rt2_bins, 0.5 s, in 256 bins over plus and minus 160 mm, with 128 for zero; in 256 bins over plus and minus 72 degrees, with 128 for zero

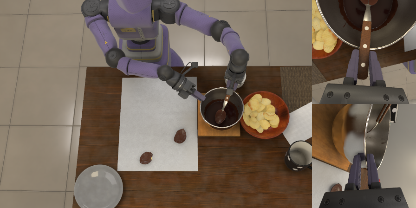R 446 296 121, 42 80 -43, 20 38 90, 10. L 410 415 159, 20 -9 -98, -40 -91 0, 17. Camera 1113 272 1762, -36 -9 -93, -4 100 -8

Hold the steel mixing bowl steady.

0 128 128 128 128 128 128 221 133 126 119 131 134 128 254
